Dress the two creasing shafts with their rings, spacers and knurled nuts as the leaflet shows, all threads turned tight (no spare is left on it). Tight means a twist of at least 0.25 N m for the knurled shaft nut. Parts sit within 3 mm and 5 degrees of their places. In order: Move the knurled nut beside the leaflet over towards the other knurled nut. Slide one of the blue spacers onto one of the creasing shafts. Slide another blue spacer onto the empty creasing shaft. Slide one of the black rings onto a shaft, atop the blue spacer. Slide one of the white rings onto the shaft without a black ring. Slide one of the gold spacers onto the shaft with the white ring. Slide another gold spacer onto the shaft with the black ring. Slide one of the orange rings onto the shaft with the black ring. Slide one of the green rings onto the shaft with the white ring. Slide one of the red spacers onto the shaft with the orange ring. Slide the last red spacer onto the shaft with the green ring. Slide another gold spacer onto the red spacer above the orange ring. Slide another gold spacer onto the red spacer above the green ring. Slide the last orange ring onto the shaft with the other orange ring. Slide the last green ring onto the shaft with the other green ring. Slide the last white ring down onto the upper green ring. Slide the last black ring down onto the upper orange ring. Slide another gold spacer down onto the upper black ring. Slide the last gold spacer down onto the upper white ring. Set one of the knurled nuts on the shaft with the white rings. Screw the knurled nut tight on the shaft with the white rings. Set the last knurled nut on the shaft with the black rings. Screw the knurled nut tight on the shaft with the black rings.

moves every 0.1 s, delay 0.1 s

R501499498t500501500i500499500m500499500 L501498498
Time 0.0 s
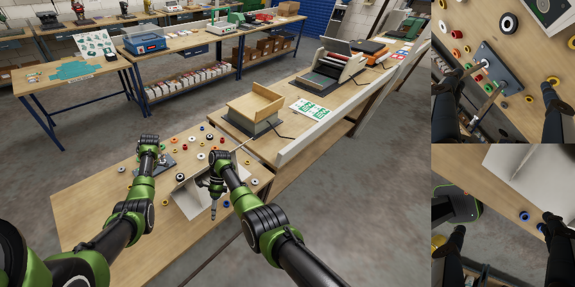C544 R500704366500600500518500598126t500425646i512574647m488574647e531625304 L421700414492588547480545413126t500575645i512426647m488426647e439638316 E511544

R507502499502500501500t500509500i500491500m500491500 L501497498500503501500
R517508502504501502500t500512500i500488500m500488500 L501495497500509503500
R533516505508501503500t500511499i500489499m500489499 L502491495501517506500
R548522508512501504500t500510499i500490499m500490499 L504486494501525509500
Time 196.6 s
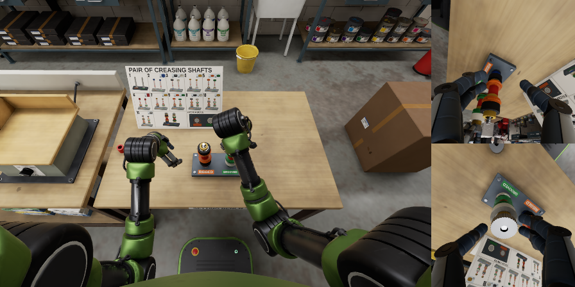C559 R517665353492599509424500435052t500465645i512534646m488534646e542654271 L457673346533593515457501590056t500538646i512464647m488464647e444658243 E500558

R500483499
R500479499
R501481498
R501487499
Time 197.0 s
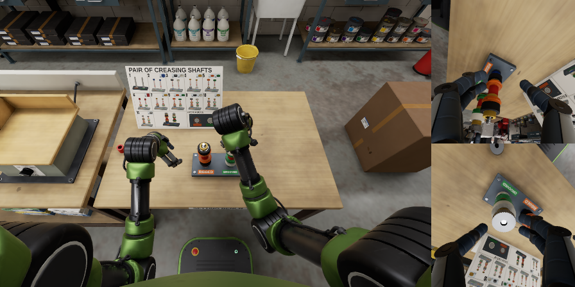C559 R517660353492599509424500435052t500465645i512534646m488534646e541654273 L457673346533593515457501590056t500538646i512464647m488464647e444658243 E500558

hold
R500498499
R500499499
hold
R503499499 L502499498
R508499498501500501500 L507498494
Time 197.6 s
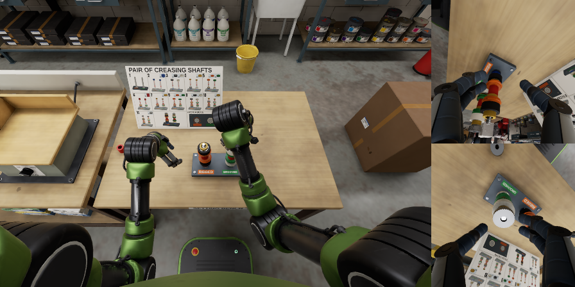C559 R517657353492599509424500435052t500465645i512534646m488534646e540653275 L457673346533593515457501590056t500538646i512464647m488464647e444658243 E500558

R518498496502500502500 L517496488500502501500
R532497493504500504500 L531494480500503502500
R545495490506500505500 L545493474499504502500
R556495488507499506500 L554495470499505502500
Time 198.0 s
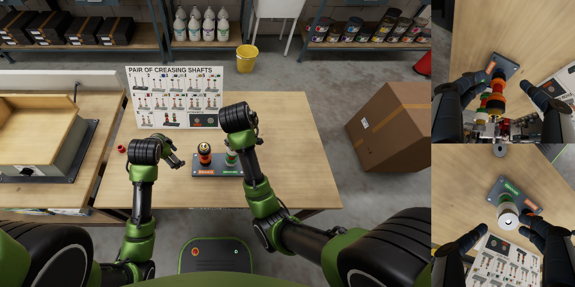C559 R522657352490599511424500435052t500465645i512534646m488534646e543654272 L462672343533593515459500591056t500538646i512464647m488464647e443658241 E500558

R560494488507499506500 L559499471499506502500
R562494488508499506500 L561504474499506503500
R560494489508500506500 L562509478498506503500
R557495489507500506500 L562514482498506503500
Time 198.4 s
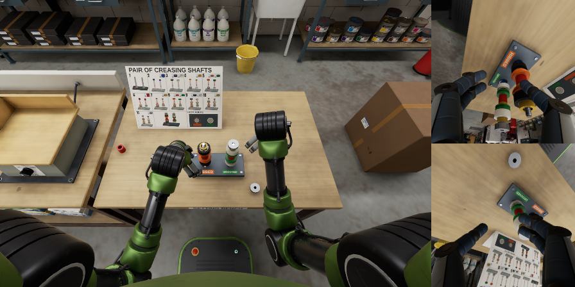C559 R541655349483597519425499434052t500465645i512534646m488534646e551657263 L480672333530595512464500593056t500538646i512464647m488464647e440658239 E500558

R550496490506500505500 L561519486498506502500
R538497492505500504500 L560523489499505502500
R524497494 L560526492499505502500
R511498497502500501500 L560527493499505502500
